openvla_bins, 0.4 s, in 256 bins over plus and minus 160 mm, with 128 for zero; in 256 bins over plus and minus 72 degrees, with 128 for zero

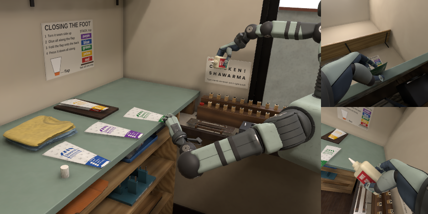R 292 -213 1452, -34 94 5, -67 -28 69, 23, tips 13 18 105, 18 54 106, 4 53 105, -11 52 102. L 33 62 1350, -38 -12 92, 24 95 22, 15, tips 13 -20 104, 13 -59 105, 5 -37 62, -8 -34 56. Base. Camera 1331, 4 -94 -35

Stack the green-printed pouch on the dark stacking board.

128 128 128 128 128 128 26 128 128 128 128 128 128 128 128 128 128 128 128 128 128 128 128 128 128 30 128 124 128 128 131 128 128 128 128 128 128 128 128 128 128
